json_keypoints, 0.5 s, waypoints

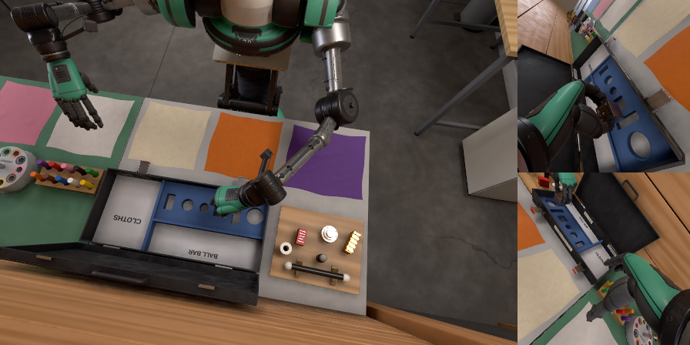R 423 -370 1059, 0 0 -100, 91 42 0, 96, tips 15 -12 123, 21 106 124, 4 106 125, -13 107 122, -28 104 102. L 608 37 926, 12 1 -99, -2 100 1, 34, tips 16 -21 124, 23 -70 125, 5 -70 125, -10 -42 56, -22 -41 51. Base. Camera 774 134 1687, -35 -4 -94, -16 99 1
{"right": {"points": [423.5, -370.7, 1179.4, 370.7, -394.6, 1059.4, 476.1, -346.2, 1059.5], "thumb": [14.9, -12.0, 123.1], "index": [21.1, 105.6, 124.2], "middle": [3.9, 106.3, 125.3], "ring": [-12.6, 106.7, 121.6], "little": [-28.2, 104.4, 102.2]}, "left": {"points": [593.4, 36.0, 1045.6, 607.5, 64.1, 926.7, 608.4, 10.2, 926.2], "thumb": [15.5, -21.4, 124.4], "index": [23.3, -70.2, 125.4], "middle": [5.5, -70.2, 125.0], "ring": [-9.9, -41.9, 56.2], "little": [-21.7, -41.4, 51.3]}, "base": [0.0, 0.0, 0.000]}

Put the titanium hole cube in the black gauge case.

{"right": {"points": [423.5, -370.9, 1179.7, 370.8, -394.7, 1059.6, 476.2, -346.2, 1059.7]}, "left": {"points": [596.3, -3.9, 1009.9, 611.7, 16.3, 891.0, 611.7, -22.7, 890.8], "thumb": [17.5, -57.4, 110.4], "index": [21.3, -51.3, 119.4], "middle": [5.2, -53.4, 118.1], "ring": [-10.1, -42.1, 56.0], "little": [-21.3, -41.4, 51.2]}, "base": [0.1, -0.1, 0.000]}
